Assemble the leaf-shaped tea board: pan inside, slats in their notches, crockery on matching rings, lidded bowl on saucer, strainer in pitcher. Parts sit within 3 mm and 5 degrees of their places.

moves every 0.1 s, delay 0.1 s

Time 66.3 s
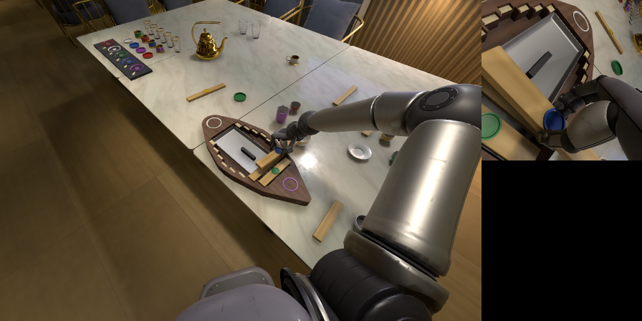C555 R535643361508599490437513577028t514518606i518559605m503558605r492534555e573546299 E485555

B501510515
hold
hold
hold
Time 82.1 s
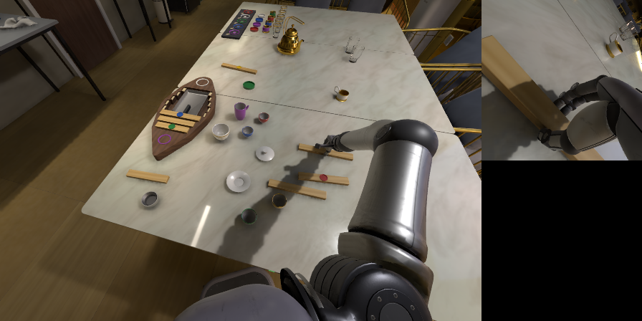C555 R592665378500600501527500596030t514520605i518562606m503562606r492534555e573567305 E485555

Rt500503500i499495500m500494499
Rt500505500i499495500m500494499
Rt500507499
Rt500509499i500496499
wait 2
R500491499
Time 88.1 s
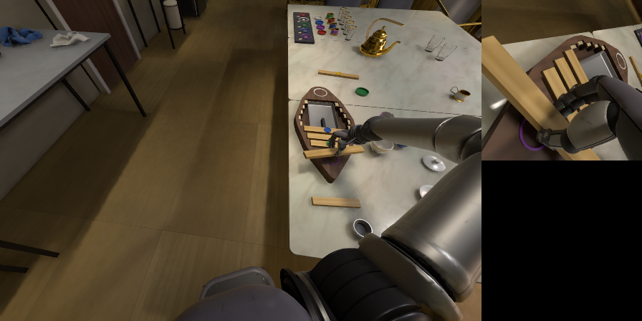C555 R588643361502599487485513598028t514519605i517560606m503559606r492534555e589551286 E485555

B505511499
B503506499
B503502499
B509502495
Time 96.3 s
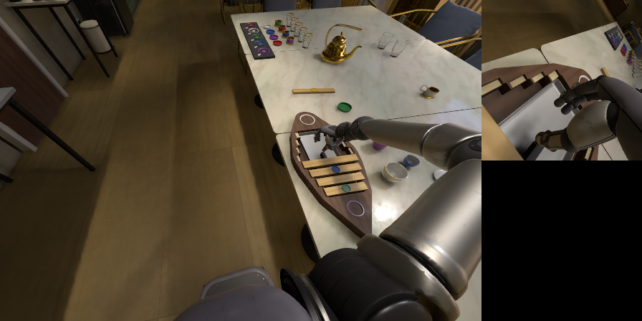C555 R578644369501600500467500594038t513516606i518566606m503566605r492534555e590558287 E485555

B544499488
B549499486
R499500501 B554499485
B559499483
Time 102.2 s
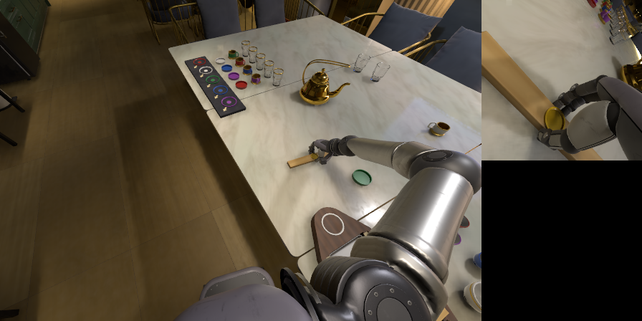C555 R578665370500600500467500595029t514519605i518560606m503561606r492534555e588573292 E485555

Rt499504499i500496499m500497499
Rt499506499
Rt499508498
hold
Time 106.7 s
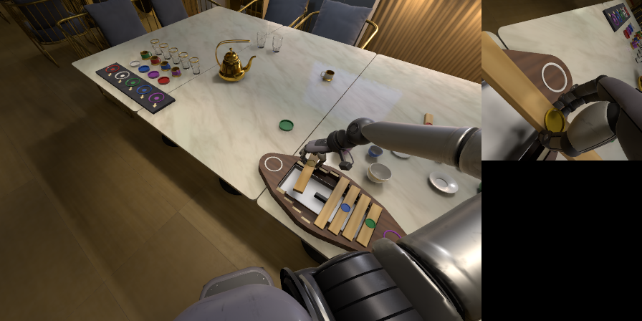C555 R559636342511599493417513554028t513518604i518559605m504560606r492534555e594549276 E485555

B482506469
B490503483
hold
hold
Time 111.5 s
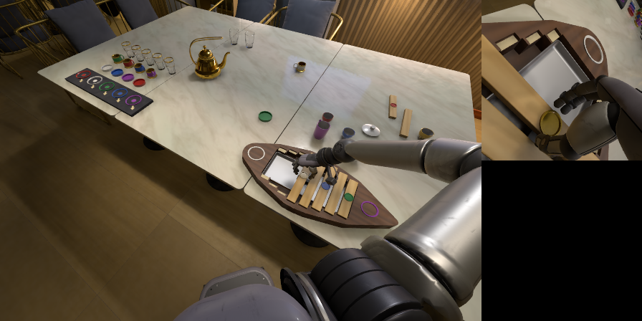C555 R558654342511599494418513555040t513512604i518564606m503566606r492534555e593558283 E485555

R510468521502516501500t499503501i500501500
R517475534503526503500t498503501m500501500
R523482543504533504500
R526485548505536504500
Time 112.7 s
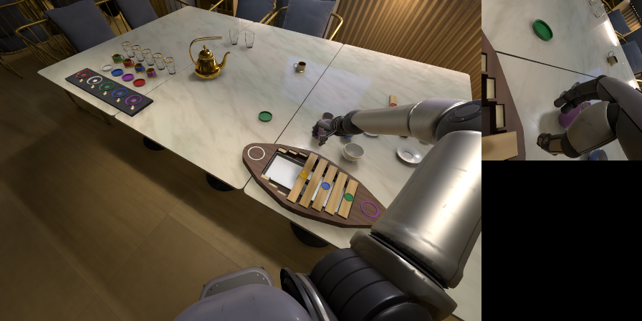C555 R574639373500600500483500599038t511515604i518565605m503567606r492534555e580547293 E485555

hold
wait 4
R500498498
hold
hold
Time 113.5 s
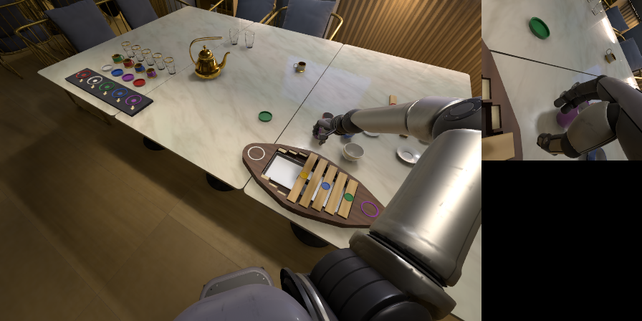C555 R574639373500600500485500599038t511515604i518565605m503567606r492534555e579547294 E485555

R499499499
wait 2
B499499500
B496496502
B492492504
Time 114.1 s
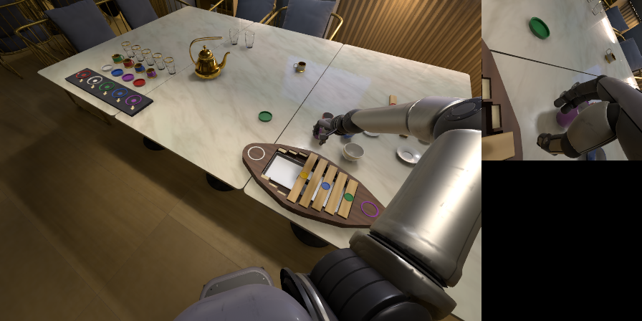C555 R575639373500600500485500599038t511515604i518565605m503567606r492534555e579547294 E485555

B488487506
B484483507
B480479509
B476475511
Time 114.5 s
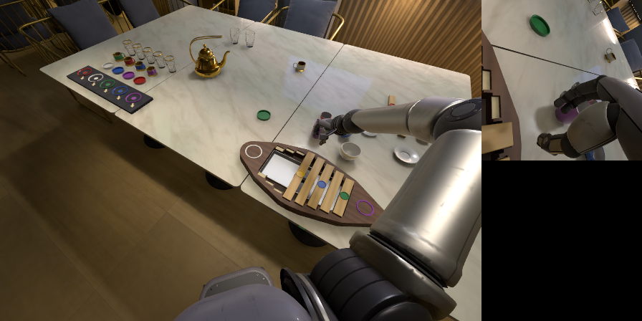C555 R575639373500600500484500599038t511515604i518565605m503567606r492534555e580547294 E485555

B472472513
B469468515
B466464516
B463461517
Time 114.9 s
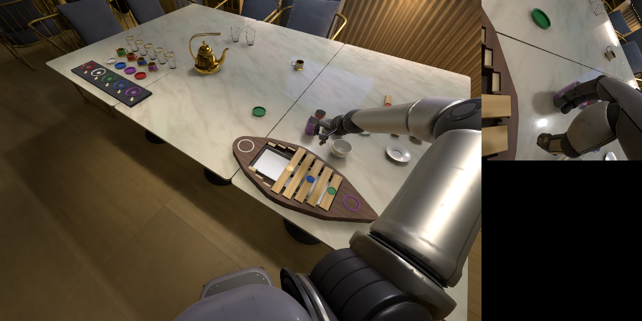C555 R575639373500600500485500599038t511515604i518565605m503567606r492534555e580547294 E485555

B460459519
B457456520
B455453521
B454451522
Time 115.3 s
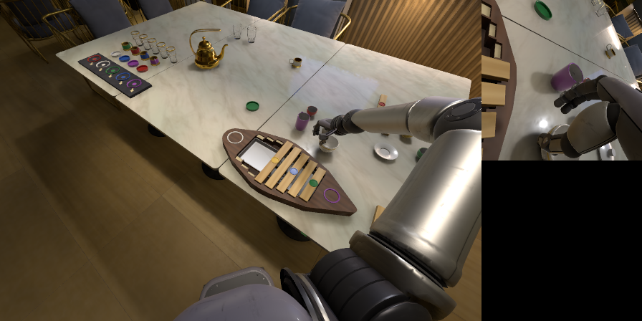C555 R575639373500600500484500599038t511515604i518565605m503567606r492534555e580547294 E485555

B452450522
B451449523
B450447524
B450446524
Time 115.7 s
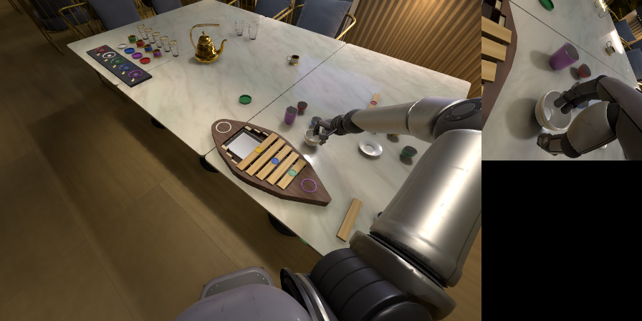C555 R575639373500600500485500599038t511515604i518565605m503567606r492534555e579547294 E485555

B449447524
B450447523
B450447523
B451448523
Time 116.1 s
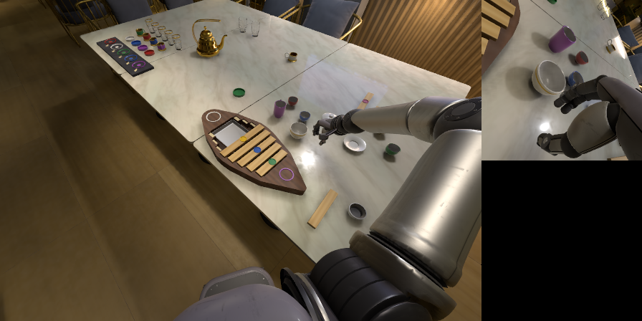C555 R574639373500600500484500599038t511515604i518565605m503567606r492534555e579547294 E485555

B452450523
B453451522
B455453521
B457455520
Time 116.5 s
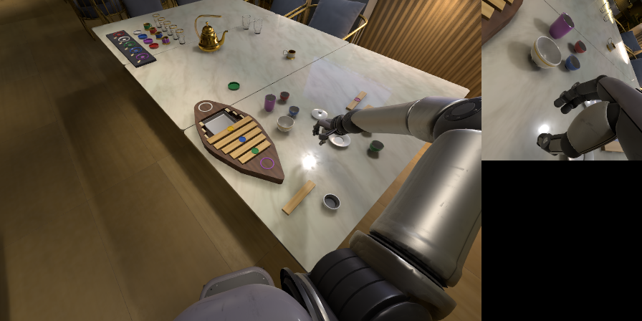C555 R574639373500600500484500599038t511515604i518565605m503567606r492534555e579547294 E485555

B459457519
B462460518
B465464517
B468467515
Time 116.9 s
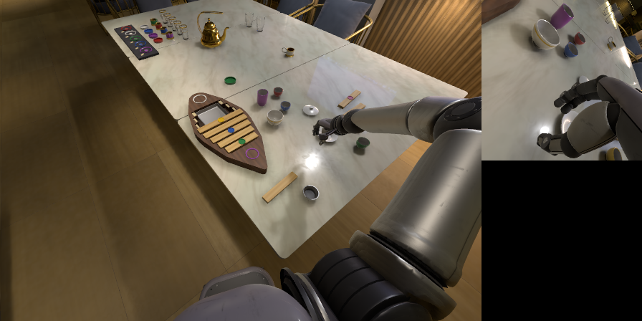C555 R574639373500600500484500599038t511515604i518565605m503567606r492534555e579547294 E485555

B471470513
B475474512
B479478510
B483482508
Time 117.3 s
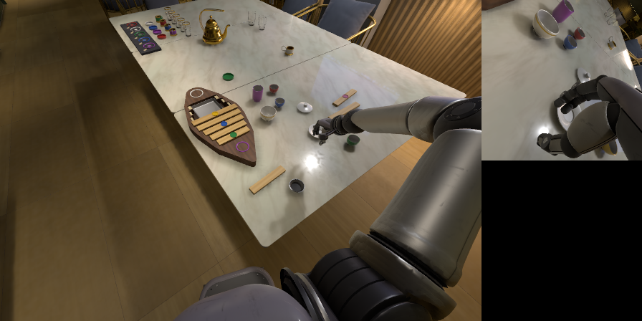C555 R574639373500600500484500599038t511515604i518565605m503567606r492534555e579547294 E485555

B487487506
B491491504
B495495502
B498497502
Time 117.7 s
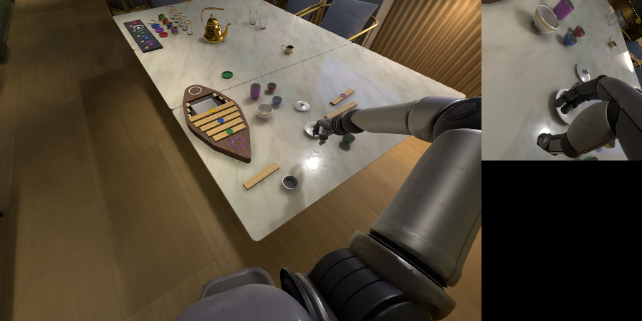C555 R574639373500600500484500599038t511515604i518565605m503567606r492534555e579547294 E485555

B500494503
B500486506
B499477509
B499469513
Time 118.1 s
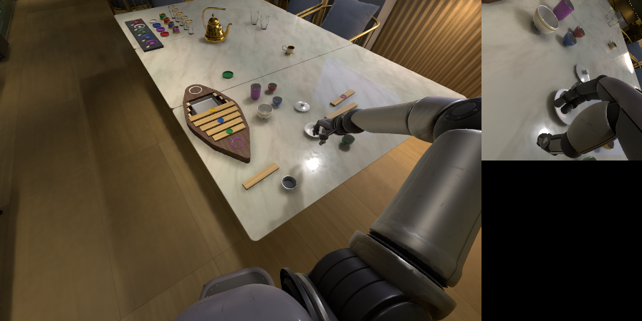C555 R575638373501600500484500599038t511515604i518565605m503567606r492534555e581547294 E485555

B499462516
B500456519
B500451521
B500445524
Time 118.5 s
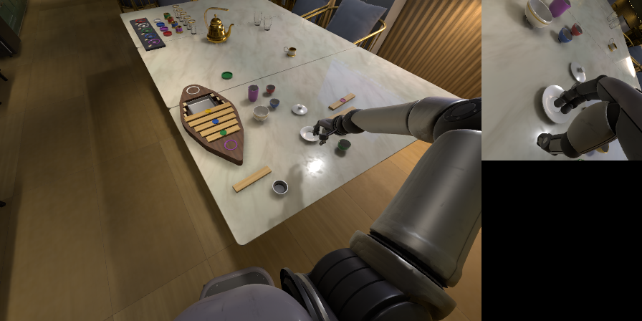C555 R575639373500600500485500599038t511515604i518565605m503567606r492534555e580547294 E485555

B499440526
B499436528
B500433529
B500431529
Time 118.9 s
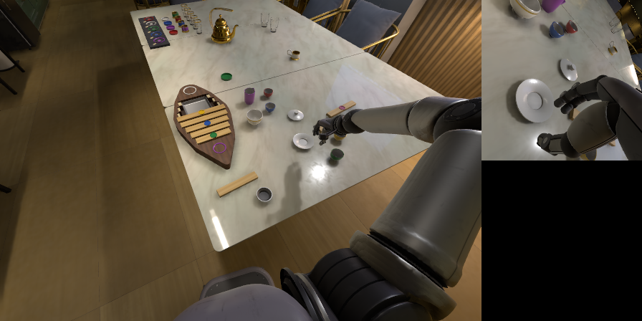C555 R575639373500600500485500599038t511515604i518565605m503567606r492534555e580547294 E485555

B500429530
B500429531
B500430531
B500431529
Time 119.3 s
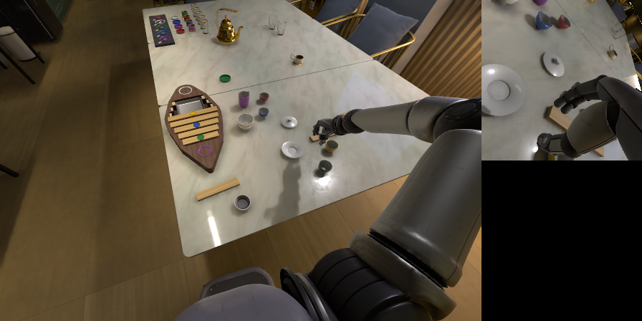C555 R574639373500600500484500599038t511515604i518565605m503567606r492534555e579547294 E485555

B500433528
B500436528
B500440526
B500445524
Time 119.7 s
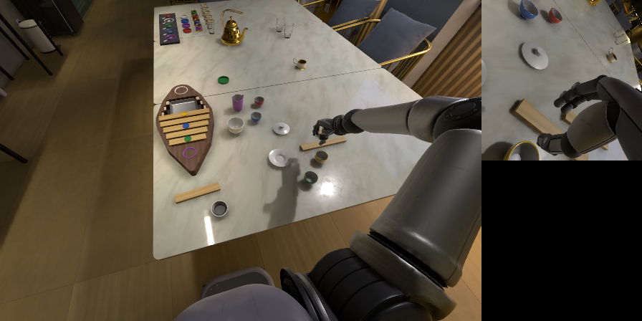C555 R574639373500600500484500599038t511515604i518565605m503567606r492534555e579547294 E485555

B499451521
B499457519
B499463516
B500470513
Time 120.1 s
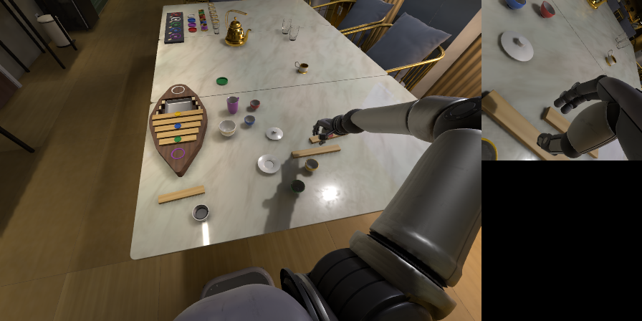C555 R574639373500600500484500599038t511515604i518565605m503567606r492534555e578546294 E485555

B500478509
B500486506
B500493503
hold
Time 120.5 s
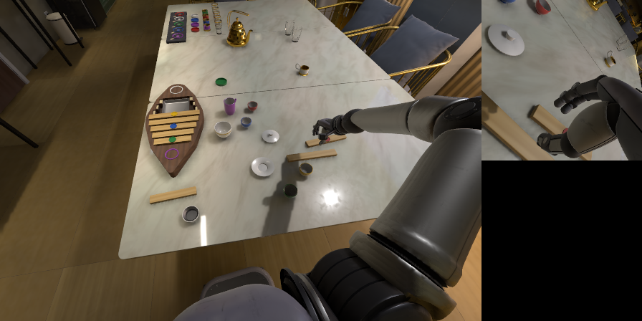C555 R574639373500600500484500599038t511515604i518565605m503567606r492534555e578546294 E485555

hold
hold
hold
R502510499t501496500i502502500m502501500
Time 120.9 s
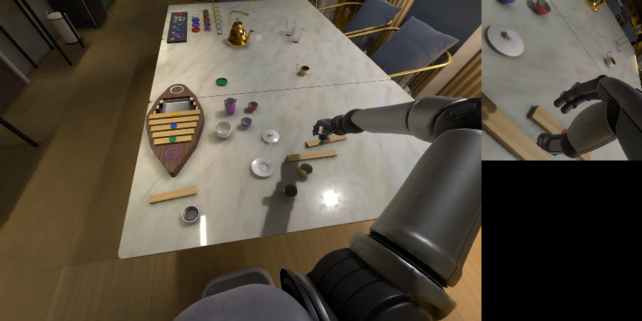C555 R574639373500600500484500599038t511515604i518565605m503567606r492534555e579547294 E485555

R503522498t501494500i502504500m502503500
R504537498
R505547498500501500500
R504546499
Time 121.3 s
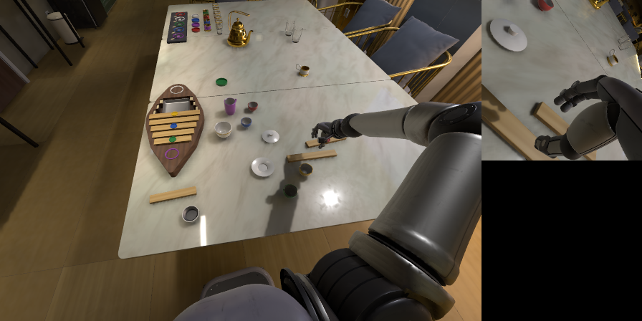C555 R575644373500600500484500599045t512511604i519568606m505569606r492534555e580551295 E485555

R502538499
R501523499
hold
hold
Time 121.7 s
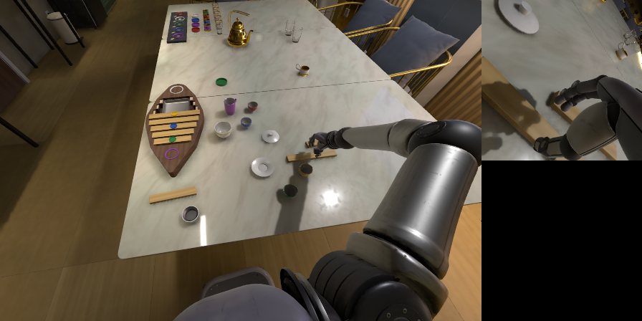C555 R576657373500600500485500599047t512510604i520569605m505570606r492534555e581561297 E485555

R499501499
hold
hold
R499506500
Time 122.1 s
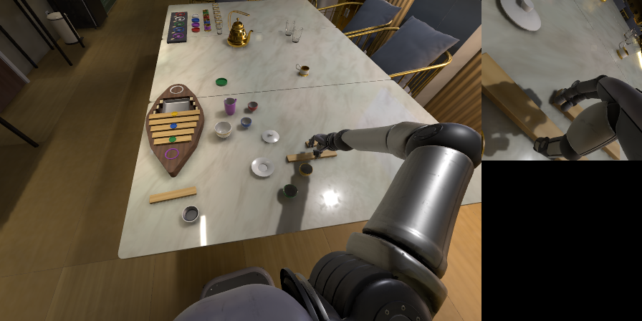C555 R576659373500600500485500599047t512510604i520569605m505570606r492534555e582562298 E485555

R499512500
R499517499
R499516499
R499511499
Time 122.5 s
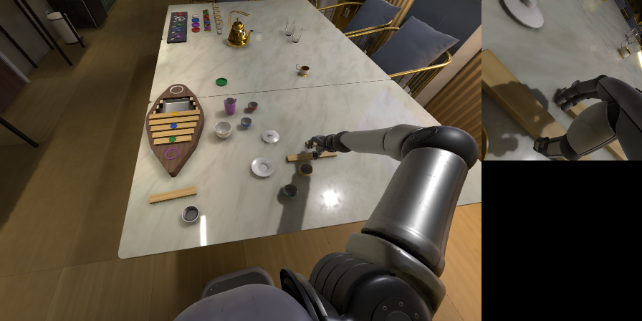C555 R576662373500600500485500599047t512510604i520569605m505570606r492534555e581565298 E485555

hold
hold
hold
hold
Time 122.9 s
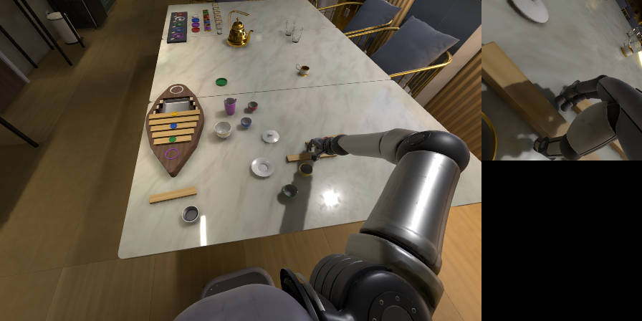C555 R576665373500600500485500599047t512510604i520569605m505570606r492534555e581568298 E485555

Rt502508500i498494500m498494500
Rt502511500i498495500m498495500
Ri499495500m498495500
Ri500495500m499495500
Rt500504500i500495500m500495500
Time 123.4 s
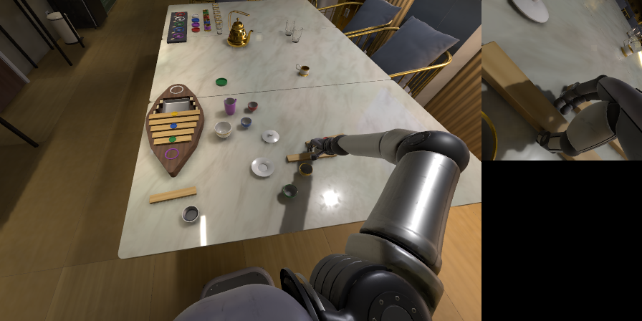C555 R576665373500600500485500599034t514518605i518564606m504565606r492534555e581568298 E485555

R499499500t500502500i500495500m500495500
Rt500503500i499495500m500494500
Rt500504500i499495500m500494499
Rt500506499m500493498
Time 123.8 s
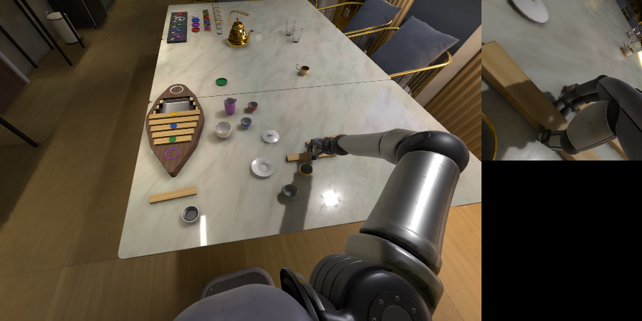C555 R576665373500600500485500599029t514519605i518560606m503560606r492534555e581568299 E485555

Ri500496499m501493498
Rt500507499m501493498
Rt500508499
hold
hold
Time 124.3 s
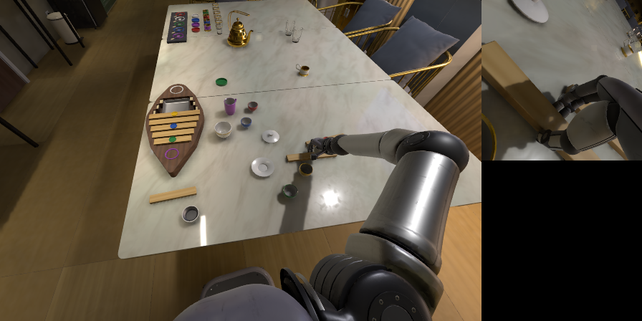C555 R576665373500600500485500599028t514518605i518559606m504558606r492534555e581568299 E485555

R500493499
R499485499
R499473499501499500500
R497463498500499500500
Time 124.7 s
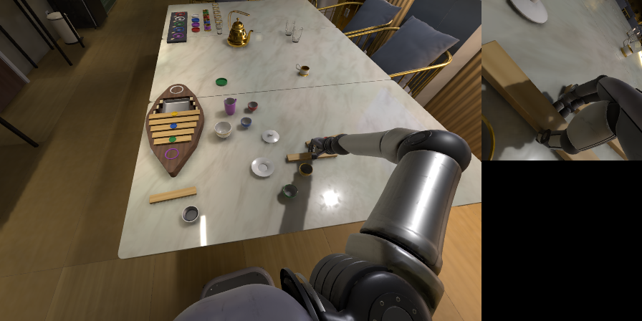C555 R576664373500600500485500599028t514518605i518559606m504558606r492534555e581566298 E485555

R494454495496495499500
R490451492492492498500
R488458491490491498500
R489468491490492498500
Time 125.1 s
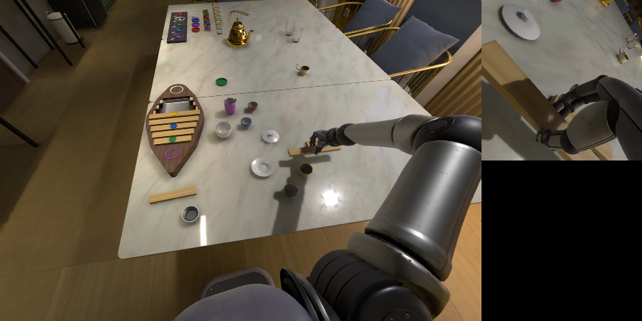C555 R575651372501600497481503598028t514518605i518559606m504558606r492534555e581556296 E485555

R492481493
R496490496496497499500
hold
hold
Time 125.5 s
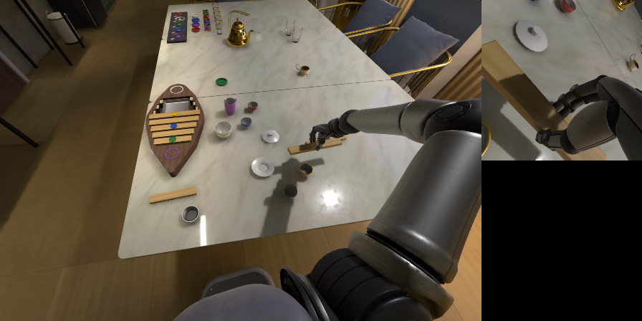C555 R572643369503599488474512596028t514518605i518559606m504558606r492534555e579549296 E485555

hold
hold
B500502500
B501507500
B503514499
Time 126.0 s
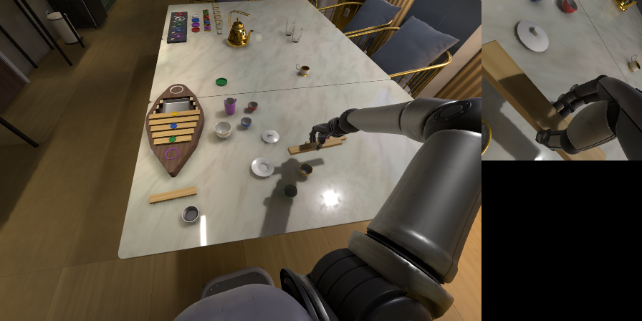C555 R572643369503599488474512596028t514518605i518559606m504558606r492534555e578549296 E485555

B504522498
B505530497
B507537497
B508543497
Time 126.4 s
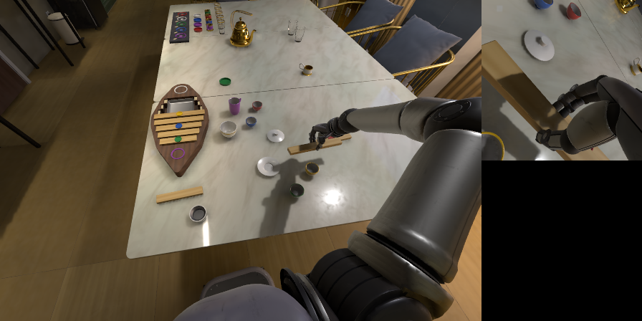C555 R571643369503599488474512596028t514518605i518559606m504558606r492534555e578549296 E485555

B509549497
B510554496
B511559495
B511563495
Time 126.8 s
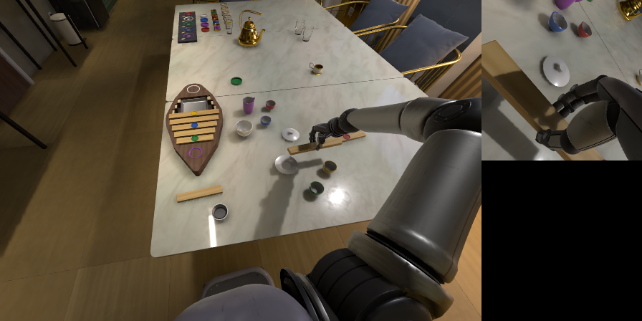C555 R572643369503599488474512596028t514518605i518559606m504558606r492534555e578549296 E485555

B512566495
B513568495
B513569495
B513570495
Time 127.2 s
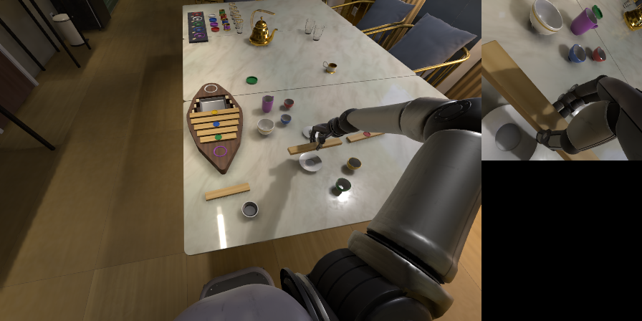C555 R572643369503599488474512596028t514518605i518559606m504558606r492534555e578549296 E485555

B513570495
B512569495
B512567495
B512565495
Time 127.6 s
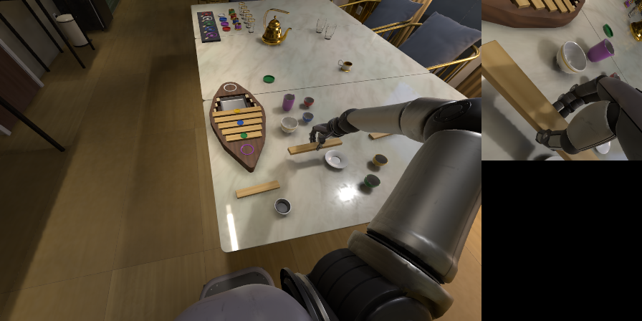C555 R572643369503599488474512596028t514518605i518559606m504558606r492534555e579549296 E485555

B511561495
B510557495
B510552496
B509546497
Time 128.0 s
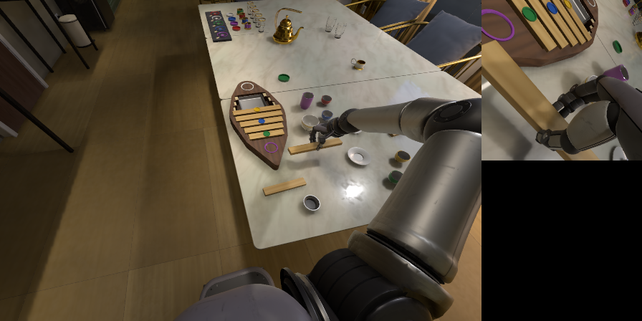C555 R572643369503599488474512596028t514518605i518559606m504558606r492534555e579549296 E485555

B507540497
B506533497
B505526498
B503519499
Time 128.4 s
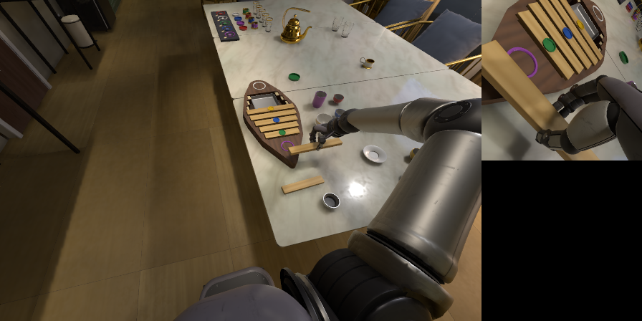C555 R573643369503599488474512596028t514518605i518559606m504558606r492534555e579549296 E485555

B502512499
hold
B506501500
B515502499
